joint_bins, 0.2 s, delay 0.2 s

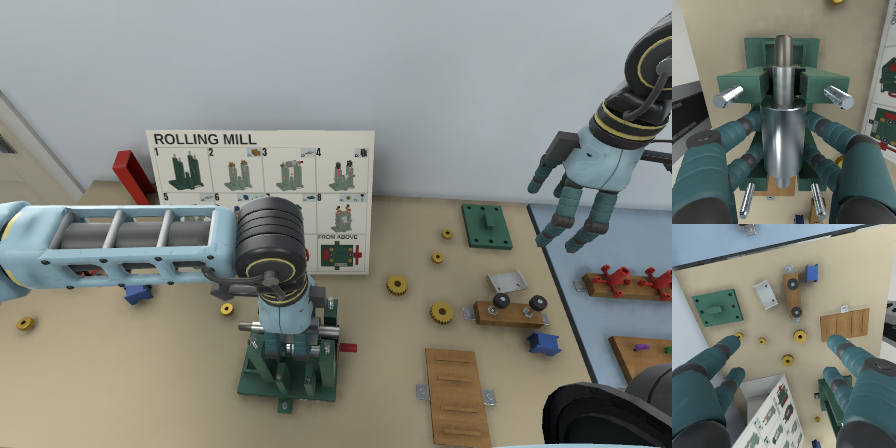R joints 106 99 -90 126 -83 104 58, 332 -399 1129, 0 0 -100, -87 50 0, 83, tips 19 -50 131, 19 50 131, -19 50 131, -19 -50 131. L joints 88 17 -99 116 -96 82 79, 322 -17 1000, -1 -1 -100, 94 -35 0, 34, tips 19 24 130, 19 -26 131, -19 -26 131, -19 24 131. Torso joints 791. Base. Camera 127 -23 1484, 60 -17 -78, -28 -96 0

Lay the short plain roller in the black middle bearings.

128 128 128 128 128 128 128 191 128 128 128 128 128 128 128 128 128 128 128 128 127 127 126 128 126 127 129 43 128 128 128 128 128 128 128 128 128 128 128 128 128 128 128 128
